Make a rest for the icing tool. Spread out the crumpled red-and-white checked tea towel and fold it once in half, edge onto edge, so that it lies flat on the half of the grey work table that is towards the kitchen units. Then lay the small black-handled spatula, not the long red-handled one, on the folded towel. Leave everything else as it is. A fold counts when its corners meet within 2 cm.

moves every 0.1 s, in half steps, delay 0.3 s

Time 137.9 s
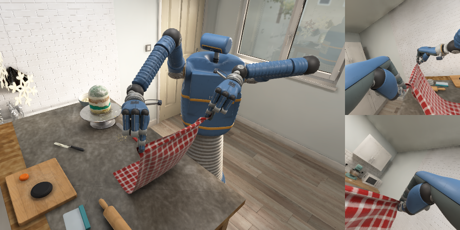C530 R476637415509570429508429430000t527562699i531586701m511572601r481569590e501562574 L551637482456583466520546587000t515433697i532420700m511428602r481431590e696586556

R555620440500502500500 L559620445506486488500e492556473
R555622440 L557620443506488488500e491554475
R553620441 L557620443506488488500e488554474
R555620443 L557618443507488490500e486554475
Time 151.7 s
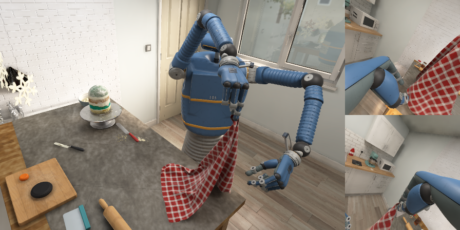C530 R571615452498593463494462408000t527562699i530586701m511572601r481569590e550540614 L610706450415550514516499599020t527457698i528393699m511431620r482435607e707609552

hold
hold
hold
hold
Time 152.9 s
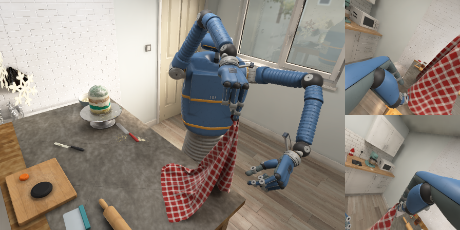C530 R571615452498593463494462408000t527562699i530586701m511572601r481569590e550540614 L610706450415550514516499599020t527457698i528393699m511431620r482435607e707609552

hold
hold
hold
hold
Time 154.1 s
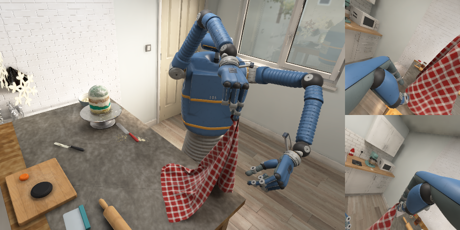C530 R571615452498593463494462408000t527562699i530586701m511572601r481569590e550540614 L610706450415550514516499599020t527457698i528393699m511431620r482435607e707609552

hold
hold
hold
hold
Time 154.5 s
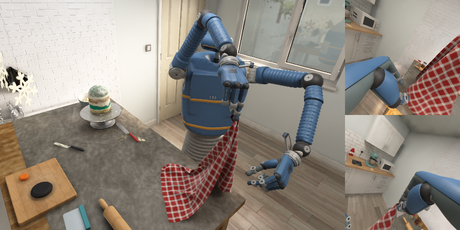C530 R571615452498593463494462408000t527562699i530586701m511572601r481569590e550540614 L610706450415550514516499599020t527457698i528393699m511431620r482435607e707609552

hold
hold
hold
hold
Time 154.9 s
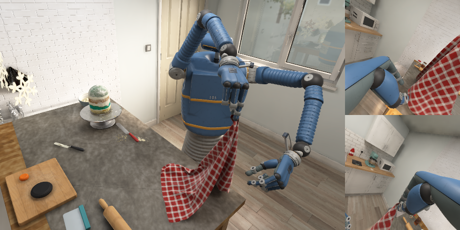C530 R571615452498593463494462408000t527562699i530586701m511572601r481569590e550540614 L610706450415550514516499599020t527457698i528393699m511431620r482435607e707609552

hold
hold
hold
hold
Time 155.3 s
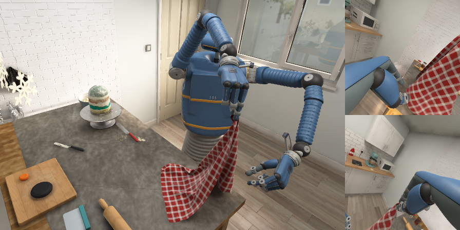C530 R571615452498593463494462408000t527562699i530586701m511572601r481569590e550540614 L610706450415550514516499599020t527457698i528393699m511431620r482435607e707609552

hold
hold
hold
hold
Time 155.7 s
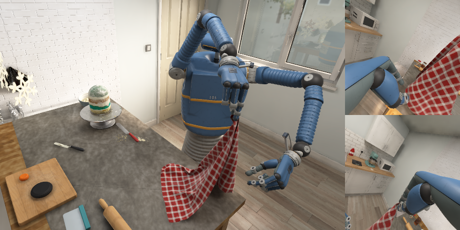C530 R571615452498593463494462408000t527562699i530586701m511572601r481569590e550540614 L610706450415550514516499599020t527457698i528393699m511431620r482435607e707609552

hold
hold
hold
hold
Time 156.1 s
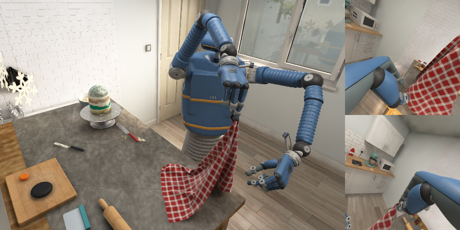C530 R571615452498593463494462408000t527562699i530586701m511572601r481569590e550540614 L610706450415550514516499599020t527457698i528393699m511431620r482435607e707609552

hold
hold
hold
hold
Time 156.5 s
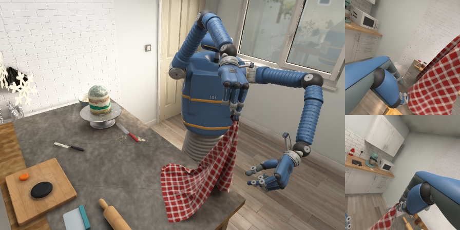C530 R571615452498593463494462408000t527562699i530586701m511572601r481569590e550540614 L610706450415550514516499599020t527457698i528393699m511431620r482435607e707609552

hold
hold
hold
hold
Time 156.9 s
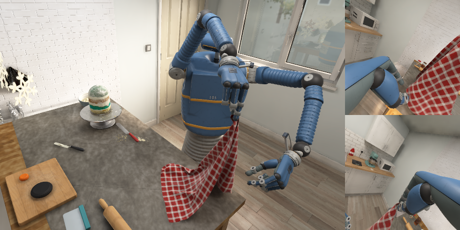C530 R571615452498593463494462408000t527562699i530586701m511572601r481569590e550540614 L610706450415550514516499599020t527457698i528393699m511431620r482435607e707609552

hold
hold
hold
hold
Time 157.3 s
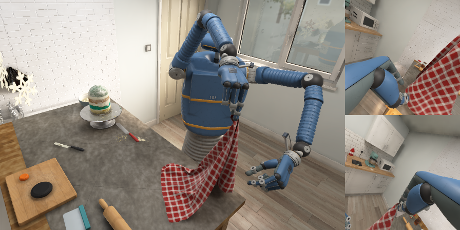C530 R571615452498593463494462408000t527562699i530586701m511572601r481569590e550540614 L610706450415550514516499599020t527457698i528393699m511431620r482435607e707609552

hold
hold
hold
hold
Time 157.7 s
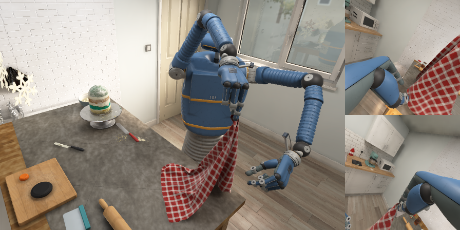C530 R571615452498593463494462408000t527562699i530586701m511572601r481569590e550540614 L610706450415550514516499599020t527457698i528393699m511431620r482435607e707609552

hold
hold
hold
hold
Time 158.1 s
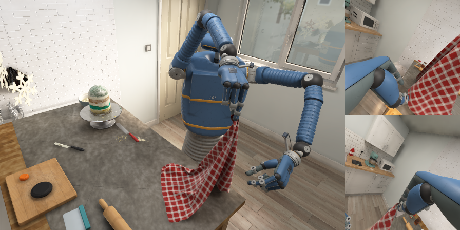C530 R571615452498593463494462408000t527562699i530586701m511572601r481569590e550540614 L610706450415550514516499599020t527457698i528393699m511431620r482435607e707609552

hold
hold
hold
hold
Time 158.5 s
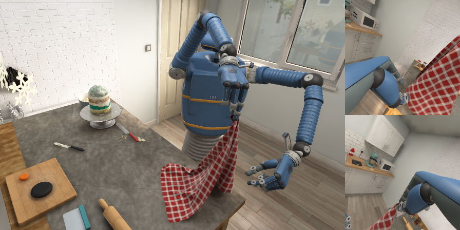C530 R571615452498593463494462408000t527562699i530586701m511572601r481569590e550540614 L610706450415550514516499599020t527457698i528393699m511431620r482435607e707609552

hold
hold
hold
hold
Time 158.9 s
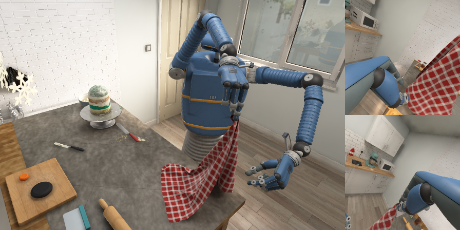C530 R571615452498593463494462408000t527562699i530586701m511572601r481569590e550540614 L610706450415550514516499599020t527457698i528393699m511431620r482435607e707609552

hold
hold
hold
hold
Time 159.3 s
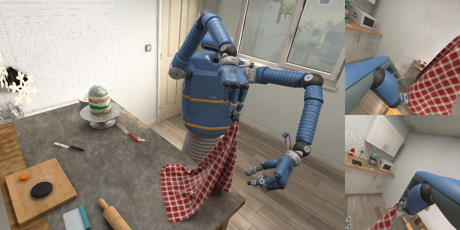C530 R571615452498593463494462408000t527562699i530586701m511572601r481569590e550540614 L610706450415550514516499599020t527457698i528393699m511431620r482435607e707609552

hold
hold
hold
hold
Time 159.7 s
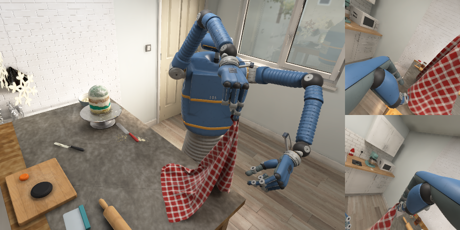C530 R571615452498593463494462408000t527562699i530586701m511572601r481569590e550540614 L610706450415550514516499599020t527457698i528393699m511431620r482435607e707609552

hold
hold
hold
hold
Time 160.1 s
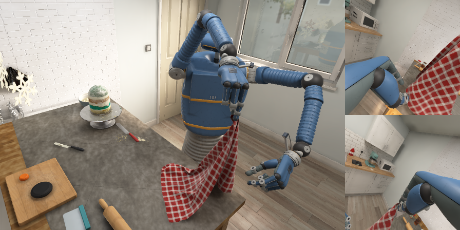C530 R571615452498593463494462408000t527562699i530586701m511572601r481569590e550540614 L610706450415550514516499599020t527457698i528393699m511431620r482435607e707609552

hold
hold
hold
hold
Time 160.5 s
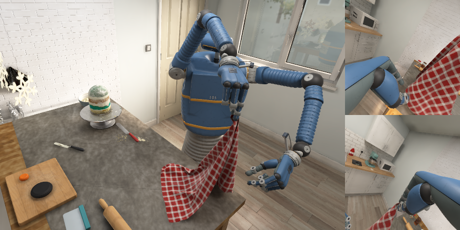C530 R571615452498593463494462408000t527562699i530586701m511572601r481569590e550540614 L610706450415550514516499599020t527457698i528393699m511431620r482435607e707609552

hold
hold
hold
hold
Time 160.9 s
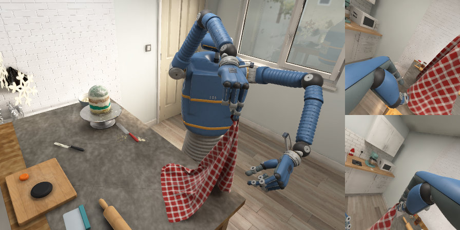C530 R571615452498593463494462408000t527562699i530586701m511572601r481569590e550540614 L610706450415550514516499599020t527457698i528393699m511431620r482435607e707609552

hold
hold
hold
hold
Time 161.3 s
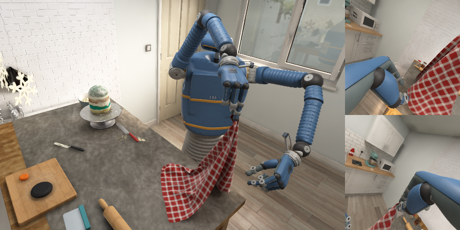C530 R571615452498593463494462408000t527562699i530586701m511572601r481569590e550540614 L610706450415550514516499599020t527457698i528393699m511431620r482435607e707609552

hold
hold
hold
hold
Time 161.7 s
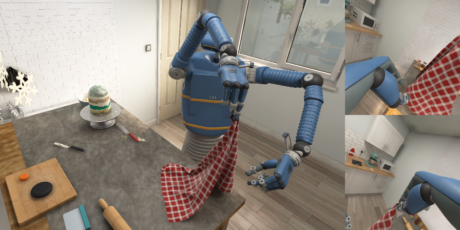C530 R571615452498593463494462408000t527562699i530586701m511572601r481569590e550540614 L610706450415550514516499599020t527457698i528393699m511431620r482435607e707609552

hold
hold
hold
hold
